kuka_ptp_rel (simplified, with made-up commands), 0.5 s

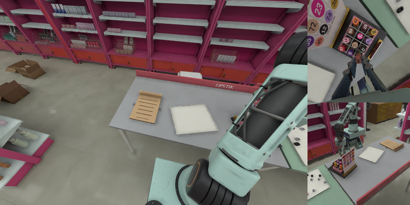R joints 22 40 -37 93 28 56 -40, 380 -399 123, 0 0 -100, -49 -87 0, 19. Torso joints 361. Base. Camera -5 152 672, 62 14 -77, 22 -98 0

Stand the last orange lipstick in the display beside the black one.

PTP_REL {A1 1.16, A2 2.55, A3 1.77, A4 0.73, A5 1.48, A6 -3.16, A7 -0.99}
GRIP(31.6)
